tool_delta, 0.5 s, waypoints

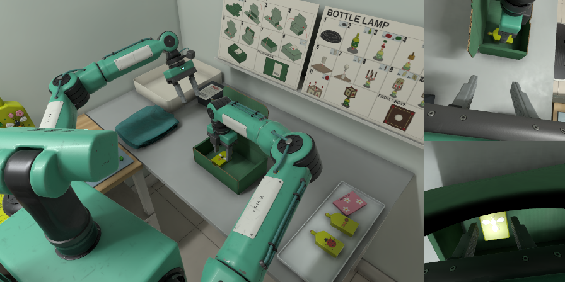R -2 794 796, -1 100 1, 68 1 -73, 54. L -115 629 945, 33 88 -35, -73 0 -68, 56. Base. Camera 837, -4 67 74, 100 5 0

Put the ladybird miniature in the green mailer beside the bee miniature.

R490582421500500475514 L501501500500500500500 B500500500
